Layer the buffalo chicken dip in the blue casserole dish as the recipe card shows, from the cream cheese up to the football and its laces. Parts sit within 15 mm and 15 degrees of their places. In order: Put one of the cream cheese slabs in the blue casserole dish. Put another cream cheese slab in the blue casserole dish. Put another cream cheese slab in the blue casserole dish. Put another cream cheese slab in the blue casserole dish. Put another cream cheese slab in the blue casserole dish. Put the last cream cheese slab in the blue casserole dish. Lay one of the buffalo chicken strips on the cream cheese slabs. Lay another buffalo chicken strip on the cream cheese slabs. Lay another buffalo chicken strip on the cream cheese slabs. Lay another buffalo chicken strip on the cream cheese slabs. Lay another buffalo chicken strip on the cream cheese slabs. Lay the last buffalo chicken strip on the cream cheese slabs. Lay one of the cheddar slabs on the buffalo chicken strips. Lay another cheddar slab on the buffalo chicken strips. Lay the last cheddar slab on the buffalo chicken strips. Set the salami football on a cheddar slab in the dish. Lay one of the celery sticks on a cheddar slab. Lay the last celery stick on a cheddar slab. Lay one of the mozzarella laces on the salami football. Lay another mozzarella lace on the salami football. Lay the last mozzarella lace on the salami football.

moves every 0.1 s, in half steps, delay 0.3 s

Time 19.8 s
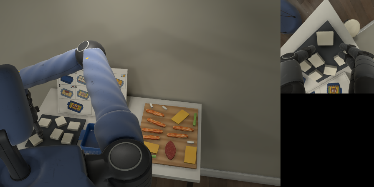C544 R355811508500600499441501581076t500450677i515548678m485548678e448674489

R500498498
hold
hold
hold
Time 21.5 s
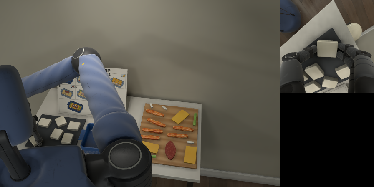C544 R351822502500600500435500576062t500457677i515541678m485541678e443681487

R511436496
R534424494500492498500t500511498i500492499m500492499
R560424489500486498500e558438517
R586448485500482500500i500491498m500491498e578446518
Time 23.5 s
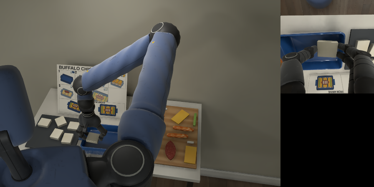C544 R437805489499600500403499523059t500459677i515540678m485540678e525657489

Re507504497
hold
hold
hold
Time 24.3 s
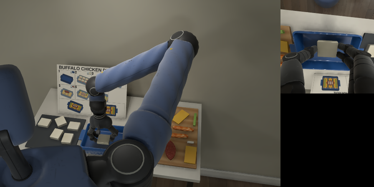C544 R448806487500600501401500515059t500459677i515540678m485540678e539662484

R499496498
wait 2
R499508498
R499522498498500500500
R497540497
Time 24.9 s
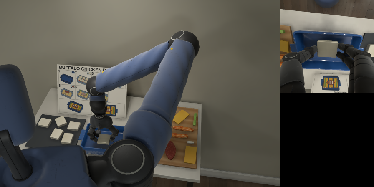C544 R449806487500600501401500515059t500459677i515540678m485540678e539662484

R496554499
R496552499e509568496
R499540498e510560494
R501528496e503534497
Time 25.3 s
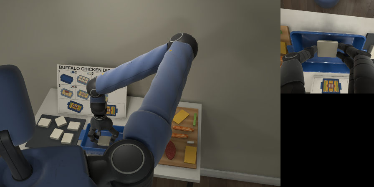C544 R449811487500600499401500515059t500459677i515540678m485540678e538666485

R499516498t500508498i500494499m500494499e500518498
Rt500503500i500498500m500498500
Rt500499500i500501500m500501500
R499498498t500498500i500502500m500502500
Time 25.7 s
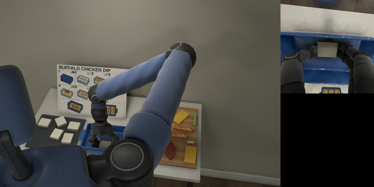C544 R449821488500600499401500515059t500459677i515540678m485540678e538676485

R499498498t500497500i500503500m500503500
Rt500497500i500503500m500503500
hold
hold
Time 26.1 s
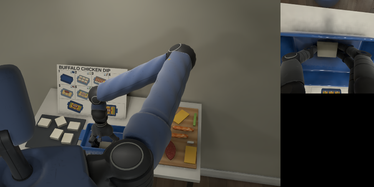C544 R449823488500600500401500515062t500457677i515542678m485542678e538677485

Rt500499500
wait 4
Ri500501500
R497498497
hold
hold
hold
R500482498
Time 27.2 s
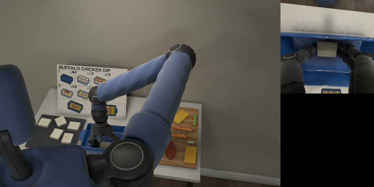C544 R448823488500600500401500515068t500454677i515545678m485544678e538678485

R499464498
R496436499500498500500
R488418506500496498500t500501500i500499500m500499500
R464424522500490498500t500504500i500497500m500497500
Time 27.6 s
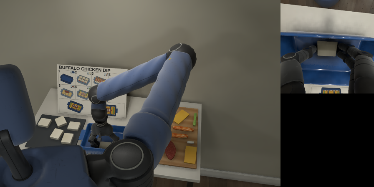C544 R448820488500600500401500515068t500454677i515545678m485544678e538677485

R435442540500484498500t500501500i500499500m500499500e442460521
R418470553500480498500e422474527
R413490556500476500500e414490525
R413500558500476500500
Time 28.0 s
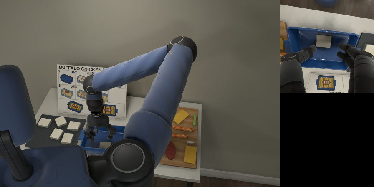C544 R445807490500600500401500511067t500455677i515544678m485544678e538669485

R413502556500476500500
R412502553502476500500
R412502553502478500500e410506514
R411502555502478500500e405506511
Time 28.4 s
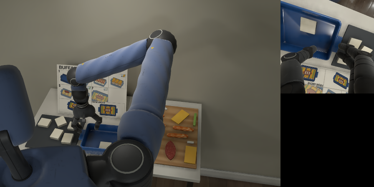C544 R424804505501600499400500492066t500455677i515544678m485543678e519665491

R411502557502476500500e404506508
R413504556502476500500e405506505
R413506556502476500500e400514499
R416510552502478500500
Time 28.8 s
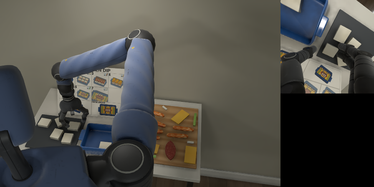C544 R407805516501600499403501476066t500455677i515544678m485543678e498666494

R423510550501480502500
R448518531504486501500
R474518515504494501500
R491510504502498500500
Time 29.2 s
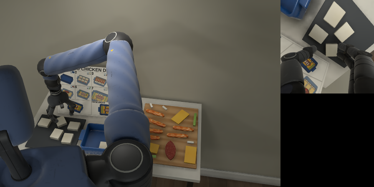C544 R386807530501600499410500457066t500455677i515544678m485543678e475668494

hold
hold
hold
R497512495e492510498
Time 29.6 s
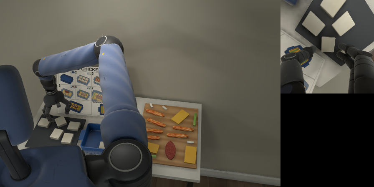C544 R381810534501600499412500453066t500455677i515544678m485543678e466671493

R497526495502500500500e488520497
R497538495e489534495
R497538497t500504500i500496500m500496500e487536495
R499540494t500505500i500495500m500495500e487534495
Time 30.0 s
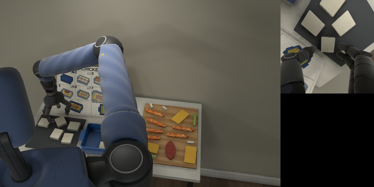C544 R381813534500600500412500453066t500455677i515544678m485543678e466671493

R499524498t500505500
Rt500505500i500495500m500495500
R499500496t500505500i500495500m500495500
Rt500505500i500495500m500495500
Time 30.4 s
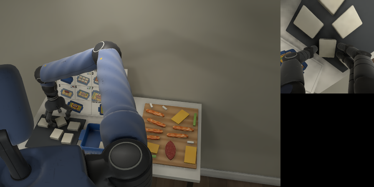C544 R380821534500600500412500453059t500458677i515540678m485540678e463677492

Rt500501500i500495500m500495500
R500490498t500503500i500499500m500499500
R500478498t500507498i500496499m500496499
R501454496t500511497i500494498m500494498
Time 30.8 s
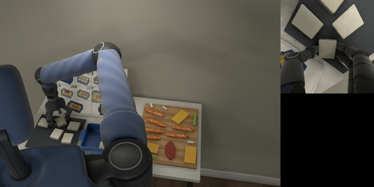C544 R380822534500600501412500453051t500462677i515536678m485536678e463678492

R508434492500496500500t500511497i500493498m500493498
R530422478500486500500i500492498m500491498e541442508
R550428462498474500500t500510498e562436508
R564450453498466500500e565446505
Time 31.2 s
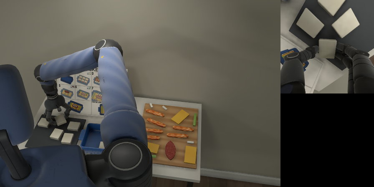C544 R381815533500600501412500452050t500464676i515536678m485536678e465675493

R571478449498462500500
R572496447498462500500
R572506445498462500500
R572504447500462500500
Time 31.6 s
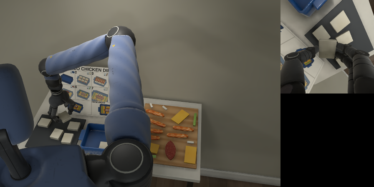C544 R392803525500600501424500435049t500464676i515535678m485535678e478661494

R572502447498462500500e557480495
R572502445499462498500e565500495
R572502447500462498500e584522493
R572504445498462500500e597544490
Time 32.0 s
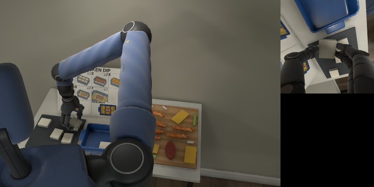C544 R409804514499600501446500416049t500464676i515535678m485535678e494656494

R569506450498464500500e581532488
R554504461498472500500
R533500473500480500500
R514498483500490498500
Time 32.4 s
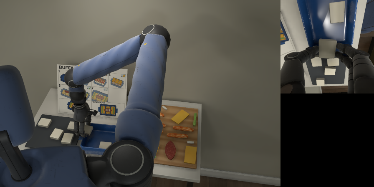C544 R425805502499600500473500404049t500464676i515535678m485535678e512659492

hold
hold
R500498500498500500500
hold
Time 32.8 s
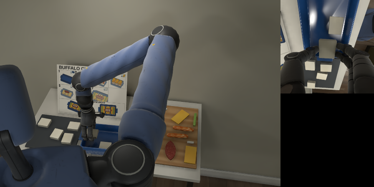C544 R431806497499600501485501401049t500464676i515535678m485535678e520659490

hold
R499506496
R497520495
R497540497e495540503
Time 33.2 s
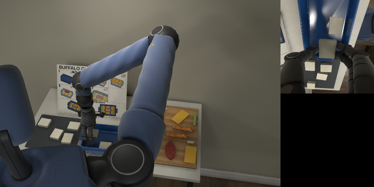C544 R432806498500600500485500401049t500464676i515535678m485535678e520659490

R498554500e506570501
R499552498
R501540496
R499524498
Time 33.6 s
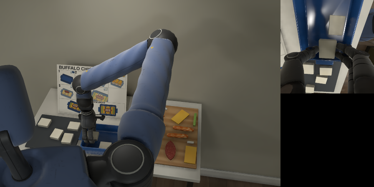C544 R431813497500600500485499401049t500464676i515535678m485535678e519664491

R499518498t500508499i500494499m500494499
Rt500503500i500498500m500498500
R499500496t500499500i500501500m500501500
Rt500498500i500502500m500502500
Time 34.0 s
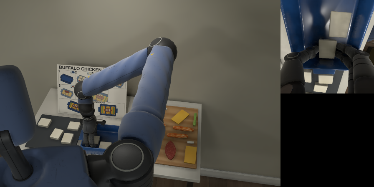C544 R432822498500600500485500401049t500464676i515535678m485535678e519673491

Rt500497500i500503500m500503500
Ri500503500m500503500
Ri500502500
Rt500498500
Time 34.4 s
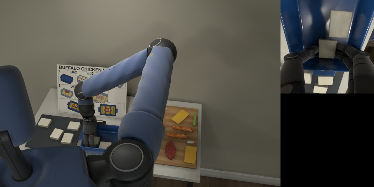C544 R432822497500600500485500401053t500462677i515537678m485537678e519674491

R499496498498502500500
R498492500485502503500i500501500
R499488504470500503500
R501486506464500506500
R499486504464500506500t500505500i500496500m500496500
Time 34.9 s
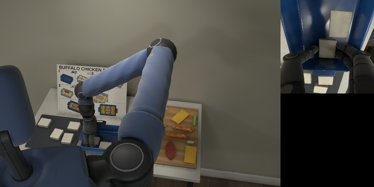C544 R432822497500600499485499401057t500460677i515539678m485539678e519674491

R500492500470500503500i500495500m500495500
R499500496481500502500t500506500m500495500
R499504487487500501500t500505500i500495500m500495500
R499506479t500501500i500499500m500499500
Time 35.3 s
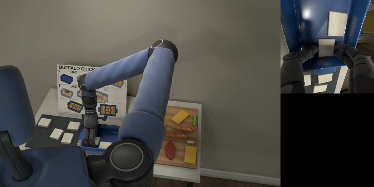C544 R432820498496597475485475404057t500460677i515539678m485539678e520676490

R497504479t500504499i500497500m500497500
R496498483t500507498i500495499m500495499
R498496489t500511497i500492498m500492498
R499496494
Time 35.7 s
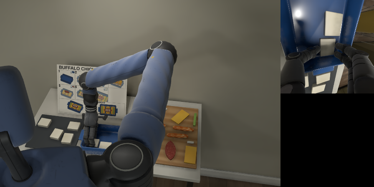C544 R431820495495594467485467407045t500466677i515534678m485533678e520678490

Rt500496501i500501501m500501501
hold
R499496498
R500484502
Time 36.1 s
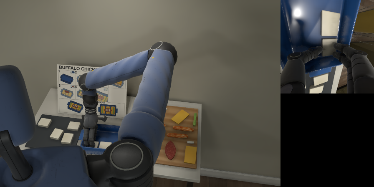C544 R431820493495594466485466407030t500475674i515527676m485527677e520678490

R499466504m500501500
R499438504
R490418506502500499500t500495500i500504500m500505500
R460426513509502498500t500487500i500513500m500513500e478454507
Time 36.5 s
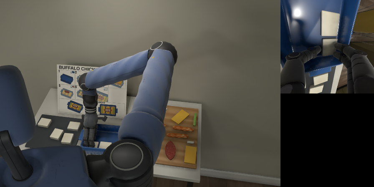C544 R431820494495594466485466407039t500469676i515530678m485530678e520677490

R426450518513506497500t500482500i500518500m500517500e445466514
R404474523517508496500t500486500
R396490525519508496500
R396498523519508496500i500503500
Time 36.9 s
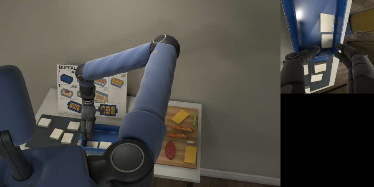C544 R429806496495595468485467407044t500466676i515532678m485533678e520669491

R398498524519508496500
R398496524519508496500e400500508
R400500524521508497500e393500500
R409516522519508496500
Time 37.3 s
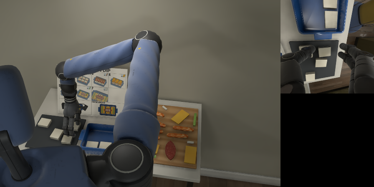C544 R406802503496598482478482404075t500450676i515548678m485548678e502667494

R425532515515506495500
R457534510511504498500
R485532501
R502518499
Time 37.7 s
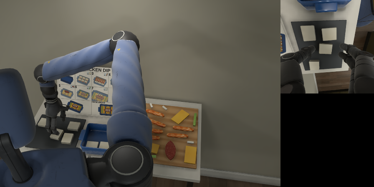C544 R384803509499600495472495404076t500450676i515548678m485548678e479668494

hold
R499498498
hold
hold
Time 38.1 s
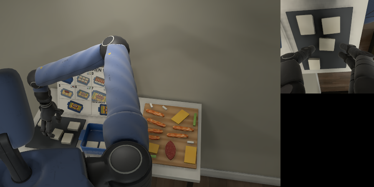C544 R379810510500600500470500405076t500450676i515548678m485548678e472672494

hold
R500512498
R498526500500498498500
R496538499
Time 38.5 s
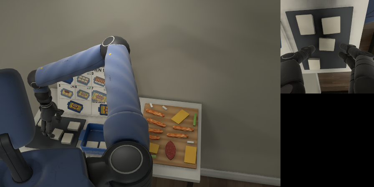C544 R379810510500600500470500405076t500450676i515548678m485548678e472672494

R496542499t500504500i500496500m500496500
R499538498t500505500i500495500m500495500
R499524498t500505500i500495500m500495500
Rt500505500i500495500m500495500
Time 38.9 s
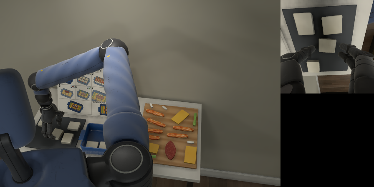C544 R379815511500600500471500404076t500450676i515548678m485548678e470676493

R501500496t500505500i500495500m500495500
Rt500505500i500495500m500495500
R499496498t500501500i500495500m500495500
R499490498t500502500i500498500m500498500
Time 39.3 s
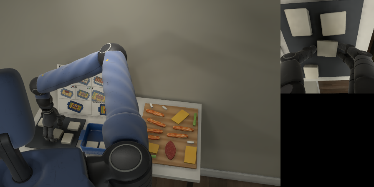C544 R378822511501600500471500404066t500455676i515543678m485543678e469681493

R500478498500502500500t500507499i500496499m500496499
R509460498500508500500t500511498i500494499m500494499
R521448497500514500500t500511498e528470504
R538450494500524500500t500511498i500492498m500492498
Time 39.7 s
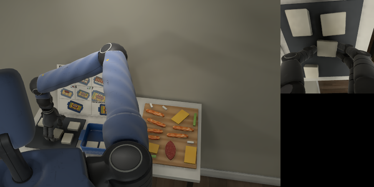C544 R379821511500600500471500404061t500456677i515540678m485540678e469680493

R550460495500534500500m500491498
R555474494500536500500
R555480494500536500500i500492499m500492499
R555484494498536500500
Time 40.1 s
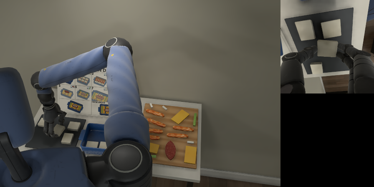C544 R384812510500600500460500408059t500458676i515540678m485540678e477674494

R555486494499536498500
R555490494500536498500
R555494494500536500500e554502496
R557494495498536500500
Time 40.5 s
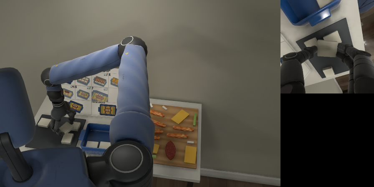C544 R396807509499600500436500423059t500458676i515540678m485540678e492674494

R555494494498536500500
R555496494500536498500
R555496494500536498500
R555496492500536500500
